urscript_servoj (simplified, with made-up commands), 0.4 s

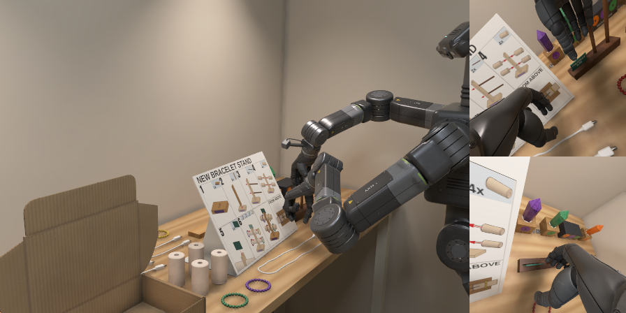R joints 97 17 -109 86 -108 85 -71, 524 -79 133, -16 6 -99, 77 -62 -16, 62, tips 15 8 124, 21 85 125, 4 86 126, -12 86 122, -28 88 110. L joints 44 27 -57 112 23 -89 55, 459 69 75, -1 -1 -100, -99 12 1, 31, tips 15 -24 124, 24 -70 125, 6 -69 125, -10 -40 66, -21 -39 60. Torso joints 369. Base. Camera -165 1416 604, 53 -82 -22, -84 -55 1
right: servoj([1.7005, 0.2897, -1.8974, 1.4933, -1.8775, 1.4842, -1.2426])
right: rq_move(90)
right: set_thumb([0.015, 0.008, 0.124])
right: set_index([0.021, 0.085, 0.125])
right: set_middle([0.004, 0.086, 0.126])
right: set_ring([-0.012, 0.086, 0.122])
right: set_little([-0.028, 0.088, 0.110])
left: servoj([0.7691, 0.4689, -0.9967, 1.9553, 0.4002, -1.5540, 0.9559])
left: rq_move(173)
left: set_thumb([0.015, -0.024, 0.124])
left: set_index([0.024, -0.070, 0.125])
left: set_middle([0.006, -0.069, 0.125])
left: set_ring([-0.010, -0.040, 0.066])
left: set_little([-0.021, -0.039, 0.060])
set_torso([0.369])
set_base([0.000, 0.000, 0.0000])

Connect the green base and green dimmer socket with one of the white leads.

right: servoj([1.6776, 0.2896, -1.8219, 1.4345, -1.6727, 1.6566, -0.9371])
right: set_thumb([0.015, 0.009, 0.124])
right: set_middle([0.004, 0.085, 0.126])
left: servoj([0.7662, 0.4721, -0.9920, 1.9585, 0.4048, -1.5482, 0.9572])
left: rq_move(172)
left: set_thumb([0.015, -0.023, 0.124])
set_base([0.000, 0.000, -0.0001])
